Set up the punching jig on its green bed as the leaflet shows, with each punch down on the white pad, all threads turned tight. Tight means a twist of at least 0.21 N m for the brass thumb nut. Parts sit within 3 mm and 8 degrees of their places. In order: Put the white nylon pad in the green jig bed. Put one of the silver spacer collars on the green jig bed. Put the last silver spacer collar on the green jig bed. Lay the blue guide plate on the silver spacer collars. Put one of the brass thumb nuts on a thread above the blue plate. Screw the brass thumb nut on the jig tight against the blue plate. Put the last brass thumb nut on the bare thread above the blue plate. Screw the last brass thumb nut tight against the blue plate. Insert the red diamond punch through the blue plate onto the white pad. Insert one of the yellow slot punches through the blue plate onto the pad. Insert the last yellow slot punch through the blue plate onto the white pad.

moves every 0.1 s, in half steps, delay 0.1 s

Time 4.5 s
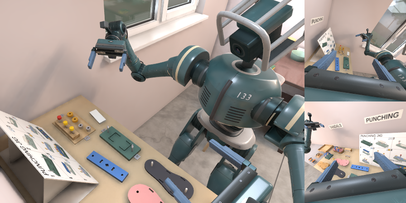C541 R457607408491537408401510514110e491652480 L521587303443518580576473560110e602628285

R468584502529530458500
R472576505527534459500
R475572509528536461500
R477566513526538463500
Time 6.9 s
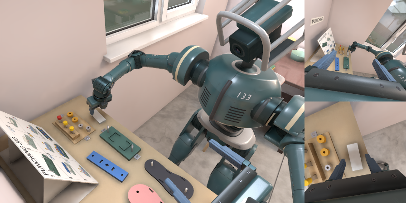C541 R440685432478595524573500568060e486636486 L521587303443518580576473560110e602628285

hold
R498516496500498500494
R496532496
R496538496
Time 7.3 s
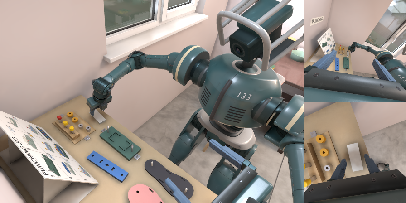C541 R439687432478595524573500569054e486637486 L521587303443518580576473560110e602628285

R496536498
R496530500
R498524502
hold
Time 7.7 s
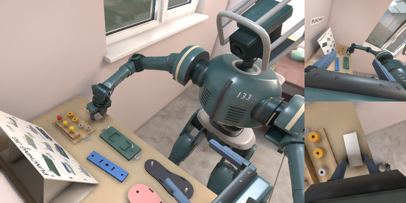C541 R438694432478594524573500569054e487640485 L521587303443518580576473560110e602628285

R500504500
hold
hold
R502480500
R500464500
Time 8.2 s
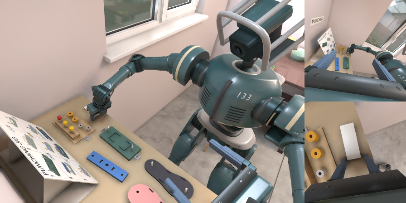C541 R439695432478595524573500569054e487641485 L521587303443518580576473560110e602628285

R482464516
R463476532
R454494542
R458510539
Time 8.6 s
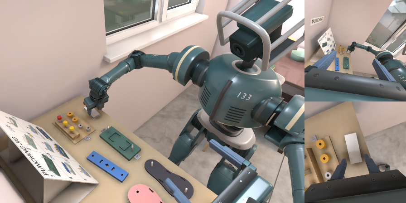C541 R433688436478595524573500569054e486636486 L521587303443518580576473560110e602628285

R475520525
R489524509
R498526502
R498522500
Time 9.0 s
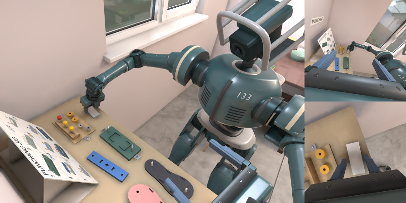C541 R429692441478595524573500569054e487635487 L521587303443518580576473560110e602628285

R500514502500500502500
R500504500
hold
hold
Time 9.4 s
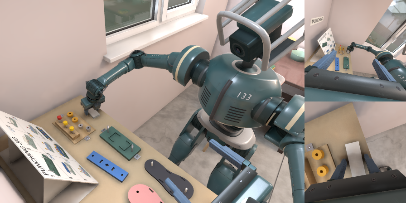C541 R429695441477594524573500569054e487636487 L521587303443518580576473560110e602628285

R500500500500500500460
R500500500500500500460
R500500500500500500460
R500500500500500500460
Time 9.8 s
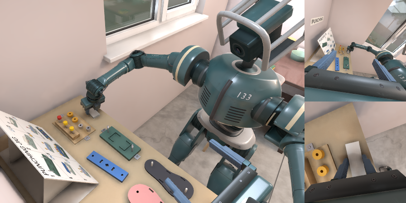C541 R429695441477594524573500569040e487636487 L521587303443518580576473560110e602628285

R500500500500500500490
R500500500500500500490
R500496500500500500490
R500478500
R500454500500498500500
R502428498500496500500
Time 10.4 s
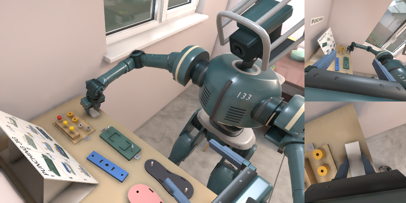C541 R429694441477594524573500569039e487635488 L521587303443518580576473560110e602628285

R507412493500496500500
R525418473500496498500
R545438451500494498500
R559466433500494500500e485514476
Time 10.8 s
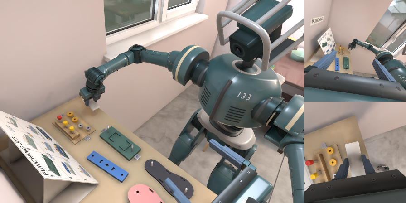C541 R431677438476594523571500571039e485629488 L521587304443518580576473560110e602628285

R566488426500496500500e480512468
R570500423500496498500e475510459
R570502423500496498500e475512455
R571500421500494500500e471510445
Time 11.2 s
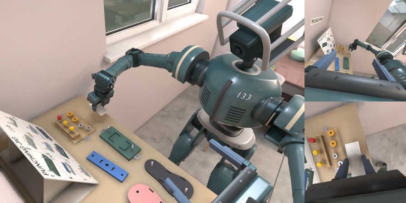C541 R445672423476594522568500574039e481632482 L521587303443518580576473560110e602628285

R571500421e471508439
R569500421500496498500e470504433
R568502424500494498500e473504427
R566506426e475500424
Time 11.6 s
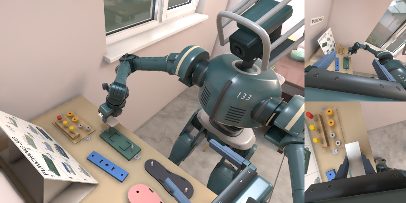C541 R458672408475594521566500575039e475634468 L521587303443518580576473560110e601628285

R561516433500496500500e480498428
R541536455e489496453
R518554480e496496482
R504554496498500498500e500500502
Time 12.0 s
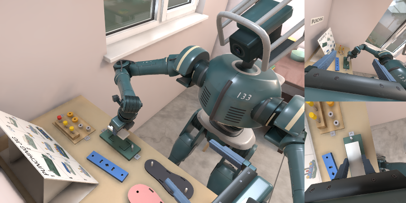C541 R472676393474594521563500578039e471634454 L521587303443518580576473560110e601628285

R502544500e503506506
R500524500
hold
hold
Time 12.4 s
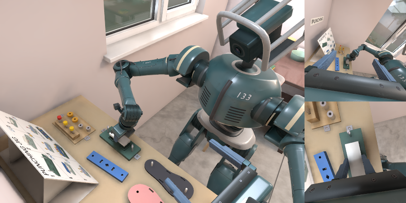C541 R473685392475595520563500578039e471634454 L521587303443518580576473560110e601628285

hold
R502504500
R502508498
R502510498500500502500
R500510498
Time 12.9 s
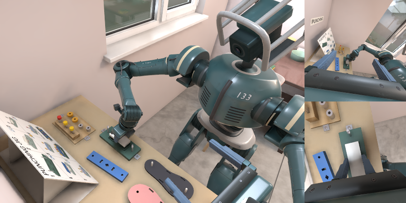C541 R473686392475595520563500578039e471635454 L521587303443518580576473560110e601628285

R500510500
R500510500
R500510500
R500510500
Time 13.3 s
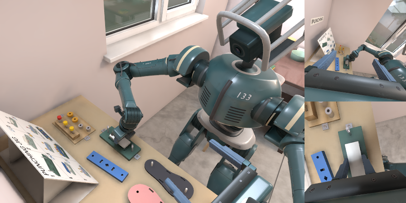C541 R473688392474594520563501578039e472636454 L521587303443518580576473560110e601628285

R500510500
R500508500
R500506500
hold
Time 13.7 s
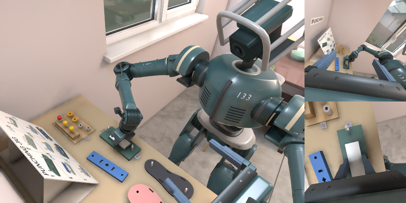C541 R473691391474594520563501578039e472637454 L521587303443518580576473560110e602628285

hold
R500500500500500500511
hold
hold
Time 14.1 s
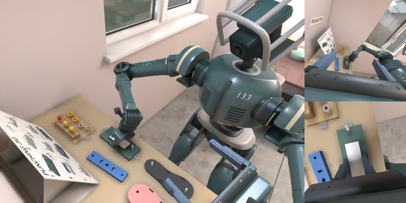C541 R473691392474594520563501578045e472637454 L521587303443518580576473560110e601628285

hold
R500496500
R500478500500496500500
R498456500500490500500
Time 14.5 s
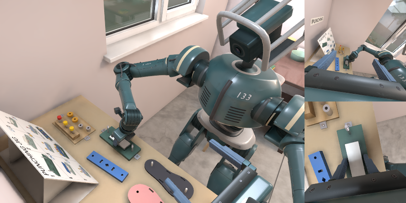C541 R473691391474594520563501578050e472637454 L521587303443518580576473560110e601628285

R490432503500476500500
R479422507500462500488e489440527
R452440520500454502500e498438549
R425470531500452500500e510452569
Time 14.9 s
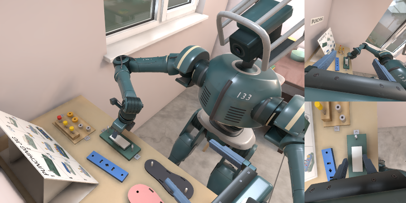C541 R469676392470594514545501589041e470629457 L521587303443518580576473560110e601628285

R410490539500452500500
R404496541500454500500
R404500541500456500500
R408504539500456502500
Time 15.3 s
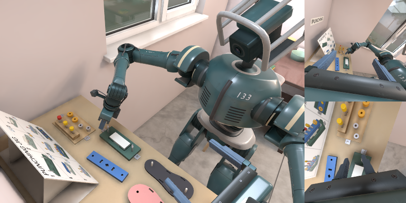C541 R450674401467594504512500599038e474621472 L521587303443518580576473560110e601628285

R421520533500454502500
R438536523500456502500
R461546513500464500500
R480542504500474500500
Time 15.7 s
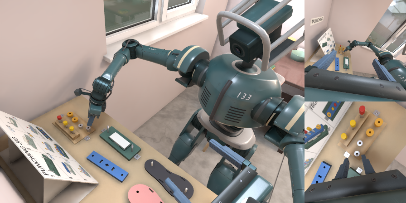C541 R435679407467594493480500598038e478619481 L521587303443518580576473560110e601628285

R496526498500486502500
hold
hold
R500500500
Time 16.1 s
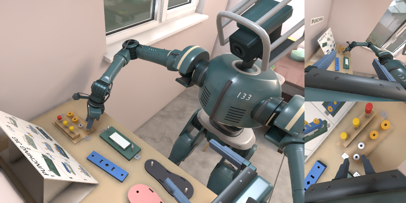C541 R433684407467594491472500596038e478620482 L521587303443518580576473560110e601628285

R498502500500500500497
R496516500
R496532502500500498500
R496534502
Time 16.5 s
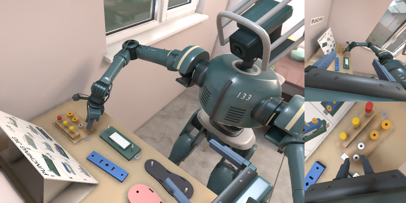C541 R433686407467594490472500596035e478620481 L521587303443518580576473560110e601628285

R496530500
R498526498
R498522498
R500514500
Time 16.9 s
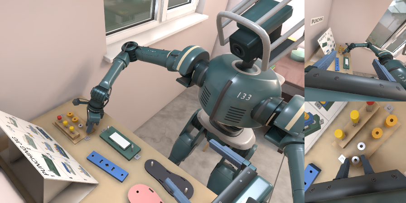C541 R432692407468594490472500596035e478622480 L521587303443518580576473560110e601628285

hold
R500500500
hold
R500500500500500500465
hold
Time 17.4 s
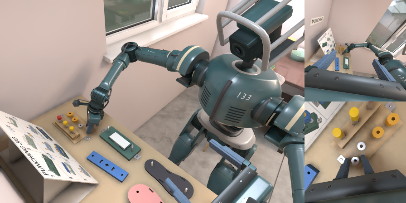C541 R432693407468594490472500596035e478622480 L521587303443518580576473560110e601628285

hold
hold
hold
hold
R500496500498502500500
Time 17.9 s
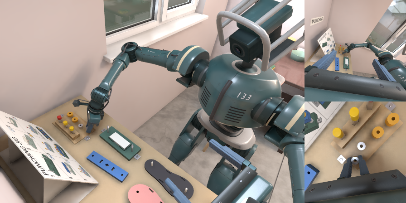C541 R432693407468594490472500596020e478622480 L521587303443518580576473560110e601628285

R500480500498504500500
R500458500500508500500
R500434502502520500500
R508420501500532500500
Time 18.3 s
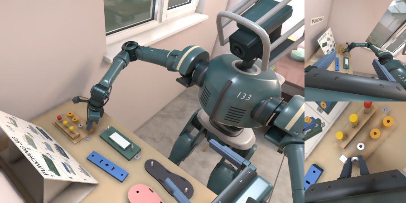C541 R432687407467594492476500597020e478621481 L521587303443518580576473560110e601628285

R532424498500542500500
R560442493500546500500
R581466489502546502500
R589490486502542500500e487504477
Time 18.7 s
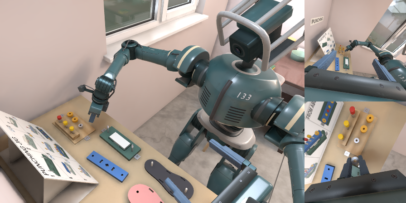C541 R441673407466594501507501600020e477619480 L521587303443518580576473560110e601628285

R579512487500538500500e487508471
R563524491500534500500
R536520496500522500500
hold
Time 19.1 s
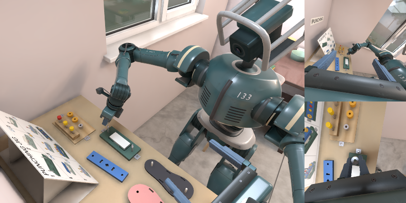C541 R455675404466594510531501595020e475621474 L521587303443518580576473560110e602628285

R502502500
hold
hold
R500504500
R500510500502498500500
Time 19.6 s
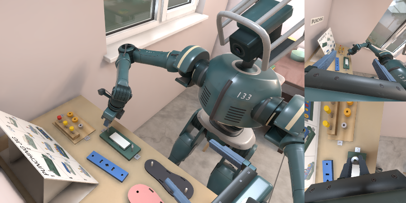C541 R457676404467594511535501594020e474622473 L521587303443518580576473560110e602628285

R500512500
R500510500
R500510500
R500510500
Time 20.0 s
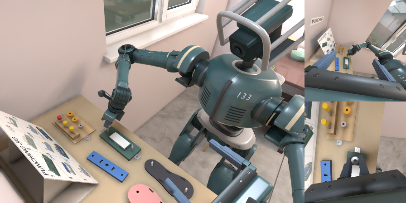C541 R457678404467594512534500594020e474622473 L521587303443518580576473560110e602628285

R500514500
R500518500
R500520500
R500520500
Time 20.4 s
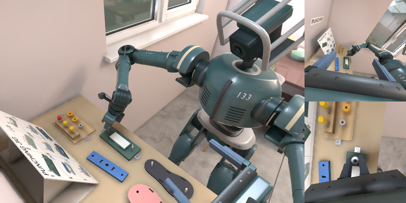C541 R457681404467594512534500594020e474623473 L521587303443518580576473560110e602628285

R500512500
hold
hold
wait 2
R500512500
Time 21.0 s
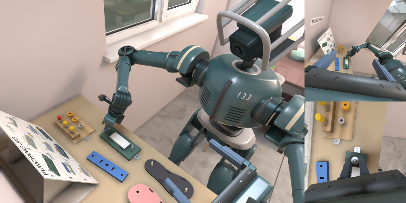C541 R457684404467594512534500594020e474624473 L521587303443518580576473560110e602628285

R500524500
R500530500
R500528500
R500520500
